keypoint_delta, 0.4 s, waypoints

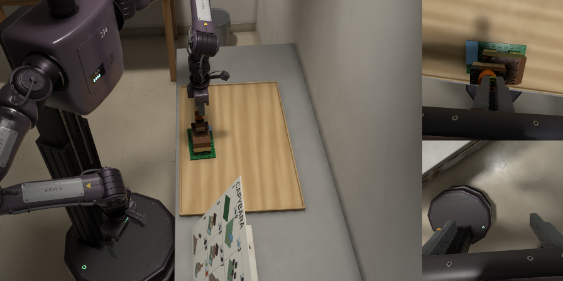R -280 1158 701, 0 100 0, -37 0 -93, 110. L -62 1118 1187, 0 100 0, 11 0 -99, 8. Base. Camera 1286, -2 73 68, 100 3 0

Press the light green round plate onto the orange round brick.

R500500500 L500505500499499509500499493 B500500500
